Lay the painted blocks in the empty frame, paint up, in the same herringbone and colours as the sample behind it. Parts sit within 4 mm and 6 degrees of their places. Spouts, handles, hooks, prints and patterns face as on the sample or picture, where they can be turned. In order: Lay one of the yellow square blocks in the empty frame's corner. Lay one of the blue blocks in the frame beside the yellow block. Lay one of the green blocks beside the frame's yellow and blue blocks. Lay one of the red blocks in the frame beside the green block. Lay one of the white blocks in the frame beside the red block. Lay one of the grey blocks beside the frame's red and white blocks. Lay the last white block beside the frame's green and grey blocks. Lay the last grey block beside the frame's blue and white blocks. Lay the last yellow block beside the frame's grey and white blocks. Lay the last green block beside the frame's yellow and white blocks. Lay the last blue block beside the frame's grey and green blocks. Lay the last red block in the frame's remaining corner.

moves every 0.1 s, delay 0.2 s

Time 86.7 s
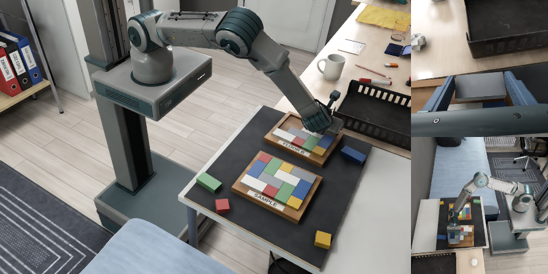C542 R607694482549561562578500438074e520593454

R501505499
R501505498
R501505499
R500505499
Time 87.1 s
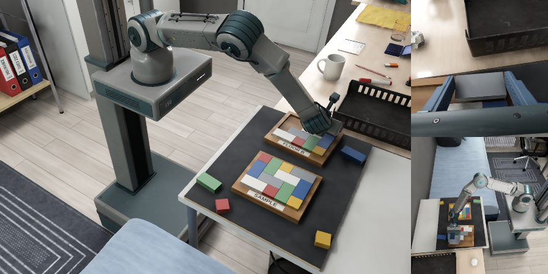C542 R608696482550561562578500438074e520595453

R500506499
R499506498
R498506497
R498506496
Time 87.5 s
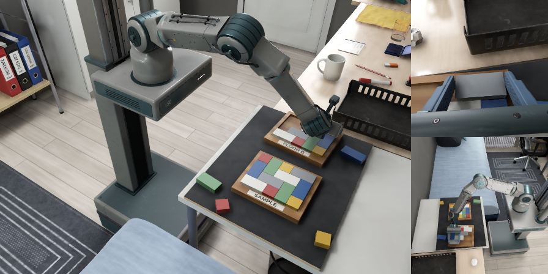C542 R608697482550561562578500438074e520597453

hold
hold
R499500499500500500510
R499500499500500500508
